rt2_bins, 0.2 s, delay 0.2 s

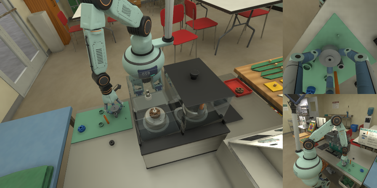R 271 -280 762, 0 0 -100, 98 21 0, 52, tips 0 -34 147, 29 17 146, -30 17 146. Base. Camera 868 -132 1418, -71 5 -70, 21 97 -15

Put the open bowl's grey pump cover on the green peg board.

0 128 128 128 128 128 128 164 128 117 131 141 135 132 116 135 132 128 128 128
